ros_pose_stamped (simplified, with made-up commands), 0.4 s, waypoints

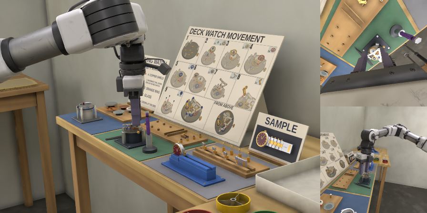R 667 189 907, 1 0 -100, -30 -95 0, 38. Base. Camera 369 -1132 1281, 26 93 -25, 96 -28 -5
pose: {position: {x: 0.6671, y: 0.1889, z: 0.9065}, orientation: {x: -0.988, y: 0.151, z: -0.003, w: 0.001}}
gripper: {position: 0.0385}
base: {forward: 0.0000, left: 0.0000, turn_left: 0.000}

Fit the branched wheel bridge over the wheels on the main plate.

pose: {position: {x: 0.6671, y: 0.1889, z: 0.9026}, orientation: {x: -0.988, y: 0.152, z: -0.004, w: 0.002}}
gripper: {position: 0.0307}
